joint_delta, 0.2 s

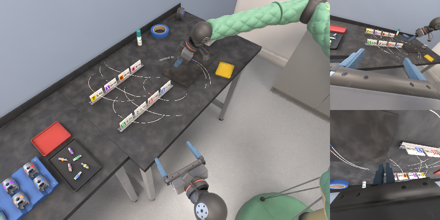R joints 91 84 -94 110 75 -62 37, 732 -593 94, 48 0 -88, 11 99 6, 7. L joints 60 38 -70 127 23 -37 -128, 690 -96 156, 56 -80 -21, -81 -59 8, 110. Torso joints 561. Camera 675 193 826, 9 -56 -82, -99 -14 -1

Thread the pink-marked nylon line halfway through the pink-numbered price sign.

R496513504529465464616501
